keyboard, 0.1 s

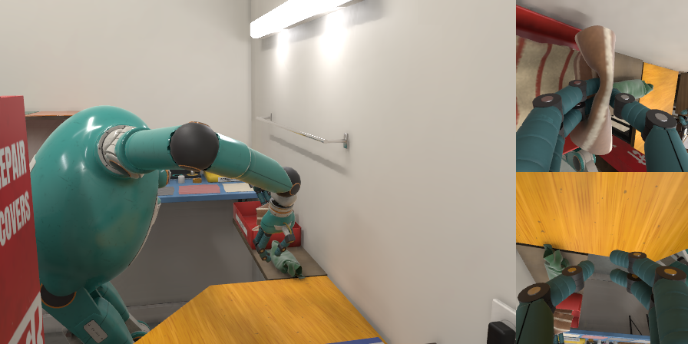R 37 445 1247, -12 90 42, -91 7 -42, 16, tips 0 -17 146, 12 16 146, -12 16 146. L 55 444 1730, 44 70 -56, 18 -68 -71, 1, tips 0 11 147, 12 -7 147, -12 -8 148. Base. Camera 1276, 0 18 98, 100 0 0

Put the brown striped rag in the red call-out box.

L> a1 f2 w2 x1
